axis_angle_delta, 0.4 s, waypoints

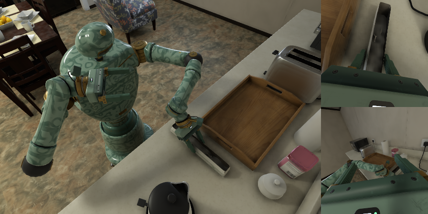R 436 -48 369, 58 81 -7, 81 -59 -1, 110. L 665 95 28, 64 0 -77, 0 -100 0, 52. Camera 853 -238 796, -48 38 -79, 68 73 -6

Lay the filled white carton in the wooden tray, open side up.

right position: 0.0 0.0 0.0
left position: 0.0 0.0 0.0; gripper: 4.8
